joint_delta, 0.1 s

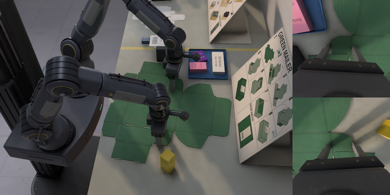R joints -20 36 -6 94 -17 56 22, 484 -104 14, 0 4 -100, 5 -100 -4, 72. L joints -12 32 -6 95 -17 57 14, 486 174 14, -1 -4 -100, -5 -100 4, 73. Torso joints 395. Base. Camera 656 -811 1039, -19 64 -74, 97 22 -6

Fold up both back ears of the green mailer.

R494499500506499488507499 L492498500510497484511499 B500500500
